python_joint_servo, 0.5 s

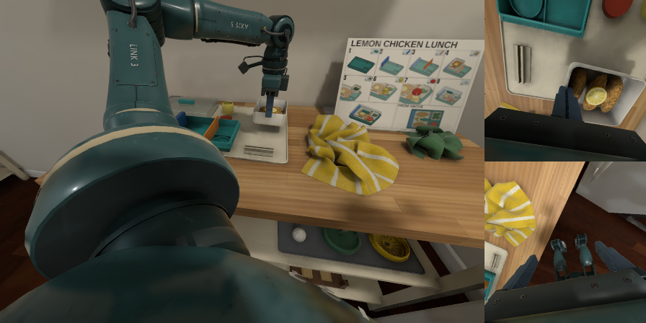R joints 141 9 -110 73 -40 98 -122, 416 -18 247, 0 0 -100, 0 -100 0, 110. L joints -16 123 12 94 -59 82 -36, 416 452 85, 1 0 -100, 72 70 1, 2. Torso joints 267. Base. Head 58 42. Camera 74 71 322, 39 63 -67, 85 -53 0
right.servo_j([2.463, 0.165, -1.913, 1.273, -0.695, 1.711, -2.129])
right.gripper.move(0.110)
left.servo_j([-0.279, 2.148, 0.214, 1.637, -1.022, 1.428, -0.624])
left.gripper.move(0.002)
torso.move(0.267)
base.move(0.000, 0.000, 0.000)
head.move(1.012, 0.732)

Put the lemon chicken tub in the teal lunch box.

right.servo_j([2.464, 0.167, -1.913, 1.273, -0.695, 1.712, -2.130])
left.servo_j([0.266, 2.068, -0.094, 1.803, -1.070, 1.627, -0.630])
left.gripper.move(0.000)
